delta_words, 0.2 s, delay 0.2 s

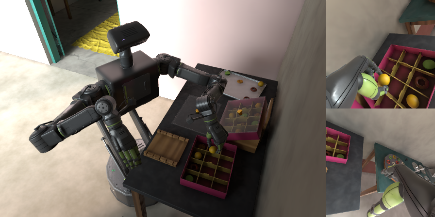R -145 816 598, 0 100 0, 61 0 -79, 96, tips 15 -12 123, 21 106 124, 4 106 125, -13 107 122, -28 104 102. L 217 928 703, -1 100 0, -60 -1 80, 16, tips 15 -25 124, 15 -69 125, 7 -45 67, -10 -42 59, -22 -40 54. Base. Camera 1053, -1 69 72, 100 2 0

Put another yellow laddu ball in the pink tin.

R right 0 L left 36 down 19 near 89 tipnear 1 cw 8 close 15t500495499i501505499m500500500r500501501l500500500 B500500500
